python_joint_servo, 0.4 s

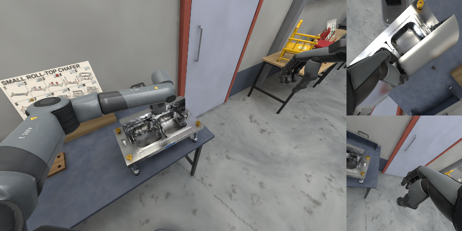R joints 52 101 -34 118 93 -65 30, 561 -329 529, 1 1 -100, 98 17 1, 36, tips 17 20 123, 26 73 124, 6 73 124, -15 73 121. L joints 68 44 -71 89 63 -87 -85, 660 187 285, 62 50 -60, 50 34 80, 0, tips 17 -42 122, 24 -56 124, 6 -56 123, -13 -55 121. Torso joints 799. Base. Camera 131 10 775, 70 8 -71, 12 -99 0
right.servo_j([0.916, 1.756, -0.590, 2.061, 1.615, -1.136, 0.518])
right.gripper.move(0.036)
right.move_thumb(0.017, 0.020, 0.123)
right.move_index(0.026, 0.073, 0.124)
right.move_middle(0.006, 0.073, 0.124)
right.move_ring(-0.015, 0.073, 0.121)
left.servo_j([1.179, 0.770, -1.238, 1.547, 1.105, -1.518, -1.477])
left.gripper.move(0.000)
left.move_thumb(0.017, -0.042, 0.122)
left.move_index(0.024, -0.056, 0.124)
left.move_middle(0.006, -0.056, 0.123)
left.move_ring(-0.013, -0.055, 0.121)
torso.move(0.799)
base.move(0.000, 0.000, 0.000)

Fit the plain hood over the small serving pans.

right.servo_j([0.915, 1.760, -0.589, 2.063, 1.617, -1.133, 0.518])
right.move_thumb(0.016, 0.020, 0.123)
right.move_ring(-0.015, 0.072, 0.121)
left.servo_j([1.169, 0.772, -1.281, 1.617, 1.003, -1.525, -1.388])
left.move_thumb(0.020, -0.060, 0.115)
left.move_index(0.023, -0.042, 0.118)
left.move_middle(0.006, -0.051, 0.121)
left.move_ring(-0.013, -0.053, 0.119)
